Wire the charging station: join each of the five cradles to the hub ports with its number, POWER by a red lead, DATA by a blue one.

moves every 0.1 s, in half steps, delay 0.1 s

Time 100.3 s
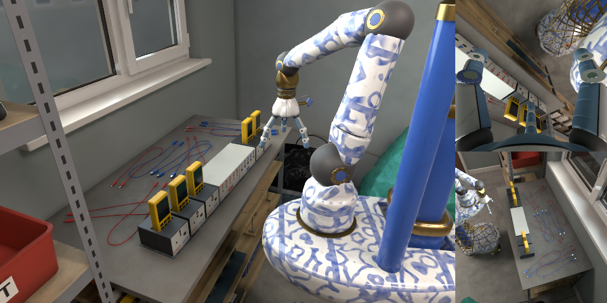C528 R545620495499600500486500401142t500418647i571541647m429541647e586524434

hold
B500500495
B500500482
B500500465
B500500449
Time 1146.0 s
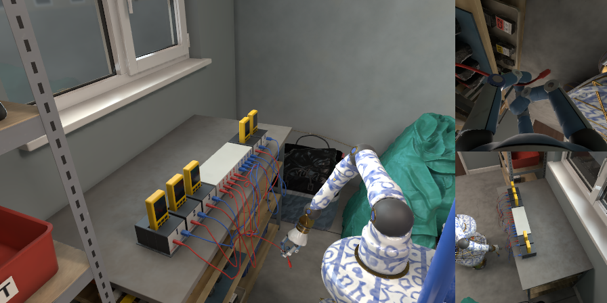C528 R560781516459590485572522435018t500492641i482490595m489482639e626655519

R500542500e500542500
R500538500e500538500
R500536500e500536500
R500536500e500536500
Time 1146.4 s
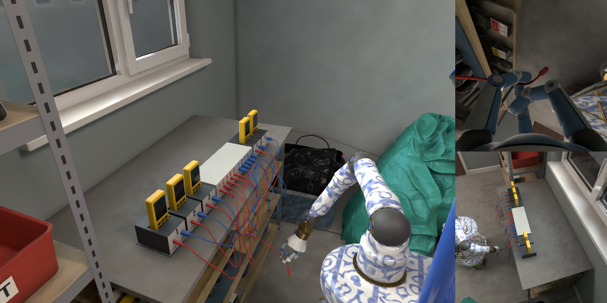C528 R560790516459590485572522435017t500493641i482490595m489481639e626664519

R500538500e500538500
R500538500e500538500
R500538500e500538500
R500538500e500538500
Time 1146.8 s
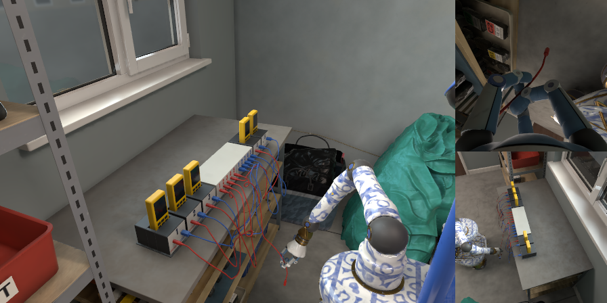C528 R560798516459590485572522435017t500493641i482490595m489481639e626673519

R500536500e500536500
R500534500e500534500
R500534500e500534500
R500534500e500534500
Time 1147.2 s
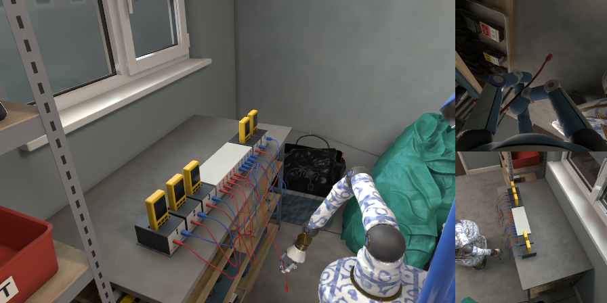C528 R560806516459590485572522435017t500493641i482490595m489481639e626680519

R500534500e500532500
R500530500e500530500
R500522500e502520499
hold
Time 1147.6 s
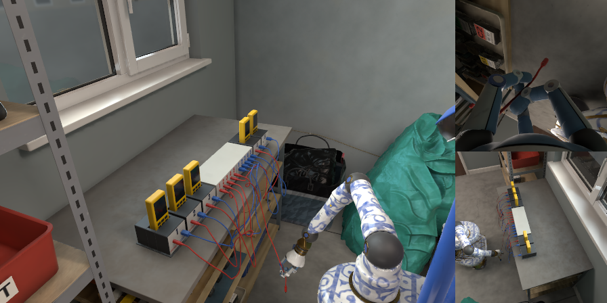C528 R560813516459590485572522435017t500493641i482490595m489481639e626687519

R500502500
hold
hold
hold
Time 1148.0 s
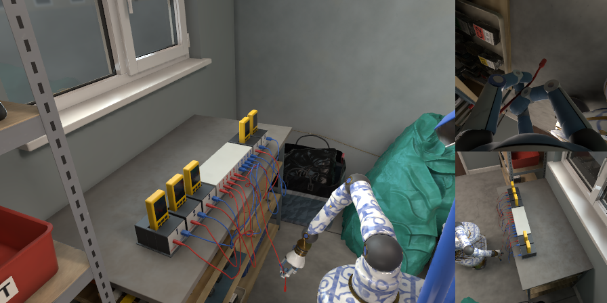C528 R560813516459590485572522435017t500493641i482490595m489481639e626687519

hold
hold
hold
R492502499
R483502502
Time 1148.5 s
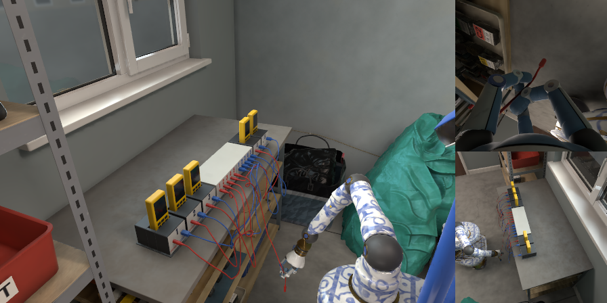C528 R560813516459590485572522435017t500493641i482490595m489481639e625687519

R471502504
R464502504
R459504504
R456504507
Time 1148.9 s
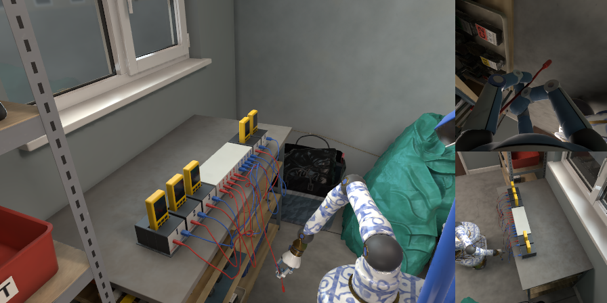C528 R553813517459590485572522435017t500493641i482490595m489481639e619689520

R453506506
R451506505
R453504506
R463502506500500500500
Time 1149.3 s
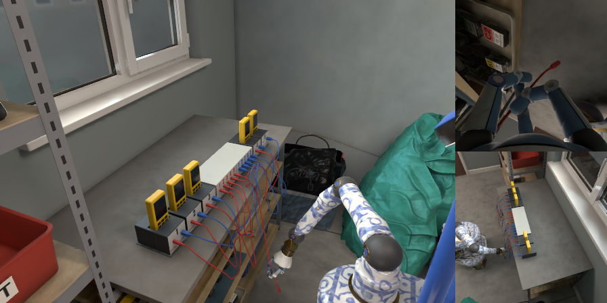C528 R542815518459590484573522435017t500493641i482490595m489481639e611691520

R481502503
hold
hold
hold
